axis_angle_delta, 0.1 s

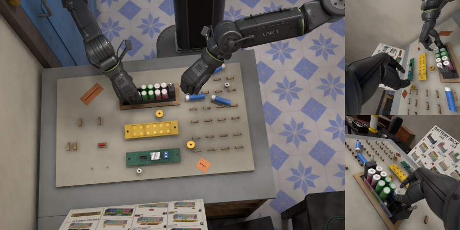R 438 -253 88, -4 19 -98, 93 37 4, 11, tips 13 23 104, 13 56 106, 6 36 58, -8 35 51, -18 33 47. L 482 -79 201, 19 -11 -98, -52 83 -20, 11, tips 13 -23 105, 13 -56 106, 5 -37 62, -8 -34 55, -18 -33 50. Base. Camera 960 -101 1364, -32 -3 -95, 7 100 -6

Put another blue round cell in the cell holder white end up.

right position: -0.4 -0.8 3.1; rotation: -0.31 -0.68 -0.67 9.5; gripper: 1.1; thumb: 0.0 0.0 0.0; index: 0.0 -0.1 0.0; middle: 0.0 0.0 0.1; ring: 0.0 -0.1 0.2; little: 0.0 0.0 0.1
left position: 0.0 0.0 0.0; gripper: 1.1; thumb: 0.0 0.0 0.0; index: 0.0 0.0 0.0; middle: 0.0 0.0 0.0; ring: 0.0 0.0 0.0; little: 0.0 0.0 0.0
base: 0.0 0.0 0.0
